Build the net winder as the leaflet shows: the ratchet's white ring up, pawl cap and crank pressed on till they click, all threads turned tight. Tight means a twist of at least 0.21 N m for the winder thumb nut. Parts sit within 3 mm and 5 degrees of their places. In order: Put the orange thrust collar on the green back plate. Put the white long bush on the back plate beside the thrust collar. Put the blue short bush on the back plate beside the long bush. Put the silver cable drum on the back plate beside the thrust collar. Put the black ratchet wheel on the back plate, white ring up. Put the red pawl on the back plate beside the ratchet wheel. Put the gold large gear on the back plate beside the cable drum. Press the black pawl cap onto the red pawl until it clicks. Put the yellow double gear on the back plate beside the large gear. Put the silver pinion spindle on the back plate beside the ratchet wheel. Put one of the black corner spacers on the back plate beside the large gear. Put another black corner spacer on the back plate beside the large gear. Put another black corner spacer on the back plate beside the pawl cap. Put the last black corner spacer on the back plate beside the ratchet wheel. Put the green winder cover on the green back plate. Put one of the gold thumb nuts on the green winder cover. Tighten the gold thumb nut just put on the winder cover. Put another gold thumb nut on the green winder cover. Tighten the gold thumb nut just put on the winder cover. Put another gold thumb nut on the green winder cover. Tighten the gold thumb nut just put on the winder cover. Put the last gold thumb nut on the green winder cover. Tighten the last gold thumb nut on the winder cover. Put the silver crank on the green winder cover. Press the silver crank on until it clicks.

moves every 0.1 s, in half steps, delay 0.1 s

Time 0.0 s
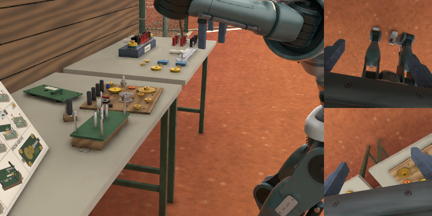C521 R559560643499600499440499420110e633523651 L540558538501600501559499581110e508516470

hold
B503501503
B511502511
B522505523
B534508535
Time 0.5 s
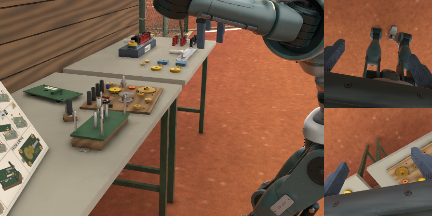C521 R555560643499600500442499419110e629523652 L537557537500600501557499582110e507516469

B544511545
B552513553
B558515560
B562516564
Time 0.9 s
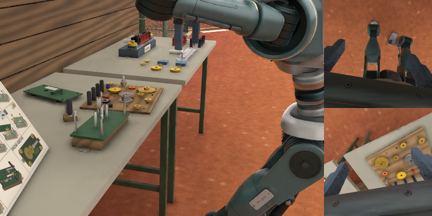C521 R520560639499600499454499411110e597523658 L517557532500600501545499589110e498516461

B565517566
B566517568
B564517566
B560516562
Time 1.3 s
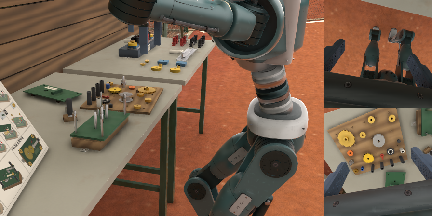C521 R472561625500600499472499404110e544523659 L490558519501600501527499596110e486516447

B554514556
B546512548
B539510540
B529507530
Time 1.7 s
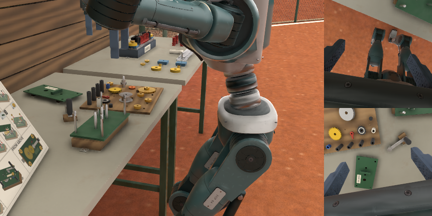C521 R436561607500600499488499401110e500523651 L471558506500600501511499599110e478516432

B518504519
hold
hold
hold
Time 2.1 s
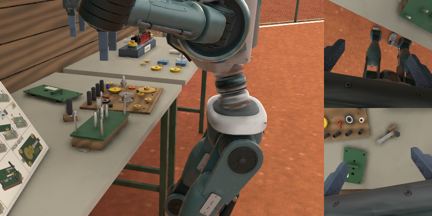C521 R426561601500600499493499400110e483523647 L466558501500600501507499600110e476516427

hold
hold
R500502500 L500502500
R500510500e500510500 L500510500e500510500
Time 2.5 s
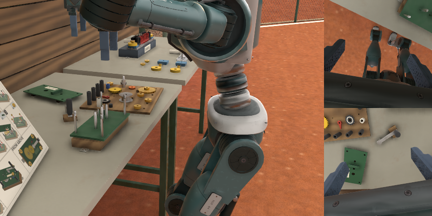C521 R427560601500600499492499400110e484523647 L466558501500600501507499600110e476516427

R500526500e500526500 L500526500e500526500
R500542500e500540500 L500542500e500540500
R500552500e501546501 L500552500e500548500
R500552500e500548500 L500552500e500550500
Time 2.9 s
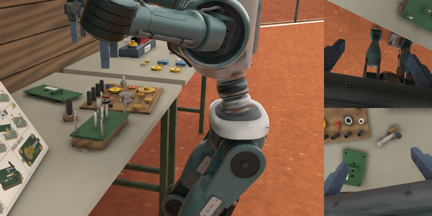C521 R426567601500600499492499400110e484528647 L466564501500600501507499600110e476521427

R500548500e500548500 L500548500e500548500
R500546500e500548500 L500546500e500546500
R500544500e500546500 L500544500e500544500
R500534500e499540499 L500536500e500540500
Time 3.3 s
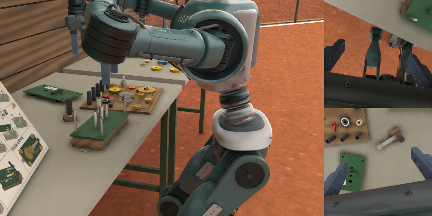C521 R427578601500600499492499400110e484538647 L466575501500600501507499600110e476532427

R500520500e499526499 L500520500e501526501
hold
hold
R500500500 L500500500
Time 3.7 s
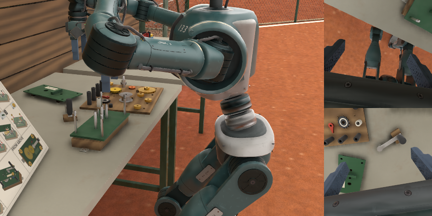C521 R426581601500600499492499400110e484544647 L466578501500600501507499600110e476537427

hold
R500502500500500500460 L500500500500500500470
R505502507500502500460 L500490500
R511502518500504500460 L500472500
R523502540501506499460 L494450492
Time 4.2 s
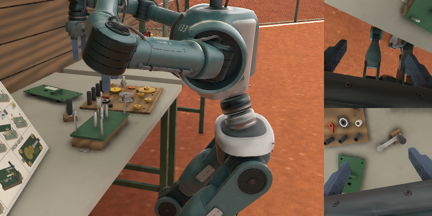C521 R427581601500600499492499400097e484544647 L466578501500600501507499600099e476537427

R535500565501510499460 L488430481497500500500e513468498
R546498583500514500465 L474430460e529462486
R550498590500516500500 L459442441500500500500e543472471
R552500591500518500500 L448464427e544490467
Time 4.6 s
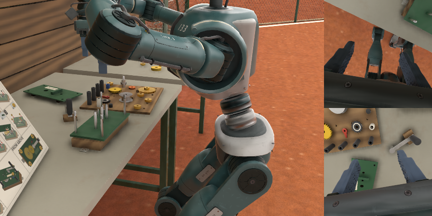C521 R434581614500600500485500401061e494545655 L463565497500600500507500600080e479531426

R552500591501518499500 L442484419e540500469
R553500593501516499500 L439496416e534506472
R553500593500516500500 L439500416e527510476
R552500591500516500500 L443506420500500500500
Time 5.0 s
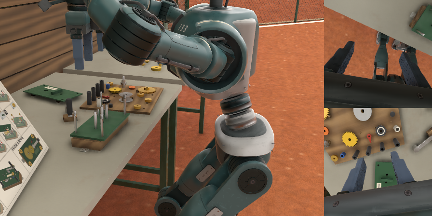C521 R445581633500600500472500404044e510547665 L451560480500600500507500600080e487530419

R552500591501516499500 L446510426
R550500593501516499500 L457516441
R552502591500516500500 L472518463
R550516590500518500500 L484516482
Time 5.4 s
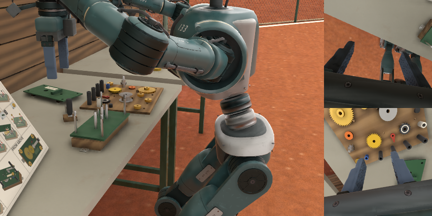C521 R456581652500600500461500408044e526550670 L439562465501600501507499600080e490534416

R546536583500518500500 L494508495
R538560568501516499500
R530580553501516499500
R523594537500516500500
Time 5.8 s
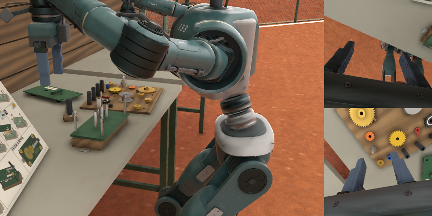C521 R467589670500600500450500413044e540552671 L437564463500600500507500600080e490535415

R515600525500516500500
R508600515500516500500
R503592508500516500500
R503576506501512501500
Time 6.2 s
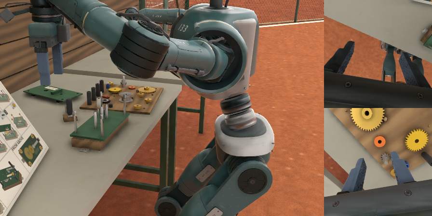C521 R470609676500600500440500420044e545554670 L437564463500600500507500600080e490535415

R501554501501508501500
R500530500
R500512500500502500500
R500502500
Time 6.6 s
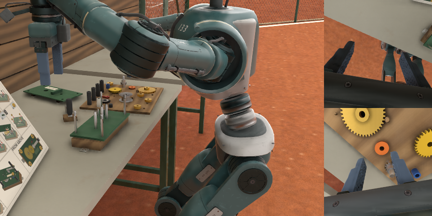C521 R471622677500600500435500424044e545554671 L437564463500600500507500600080e490535415

hold
hold
R497508497
R494522495
R491538495
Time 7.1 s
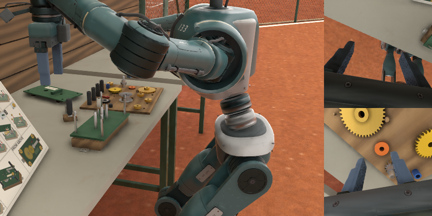C521 R471623676500600500434500425044e544554671 L437564463500600500507500600080e490535415

R491546495
R496542496
R497532497
R500526500
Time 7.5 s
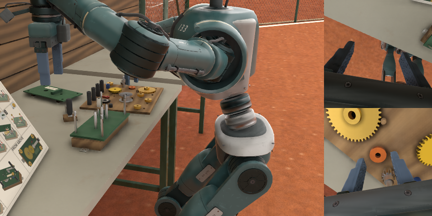C521 R469631675500600500434500424044e541555671 L437564463500600500507500600080e490535415

R500526500
R500520500
hold
hold
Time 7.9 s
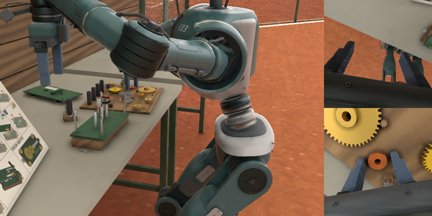C521 R469636675500600500434500425044e539556671 L437564463500600500507500600080e490535415

R500500500500500500477
hold
hold
hold
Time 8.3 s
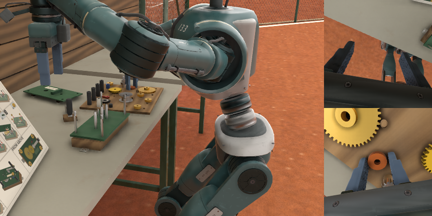C521 R469636675500600500434500425032e539556671 L437564463500600500507500600080e490535415

hold
hold
R500482500
R500462500
R499436499499504501500
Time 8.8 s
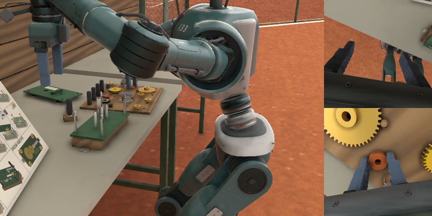C521 R469635675500600500434500425031e540555671 L437564463500600500507500600080e490535415

R500416494500510500500
R499404483500514500500
R494404468500518500500
R492416444500520500500
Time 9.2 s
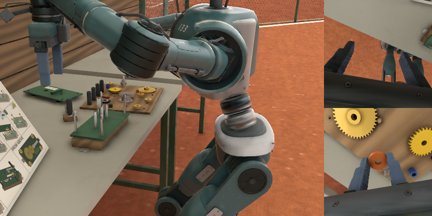C521 R469618674499600500430500429031e544554671 L437564463500600500507500600080e490535415

R488436421499520499500
R486462403499518499500
R484484396500518500500
R484496393500520500500
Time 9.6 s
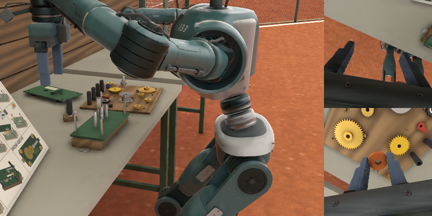C521 R466604658500600500421499439031e541553671 L437564463500600500507500600080e490535415

R486500392500520500500e446494497 Le500502500
R484500393500520500500
R483498392499520501500
R486502392497520500500
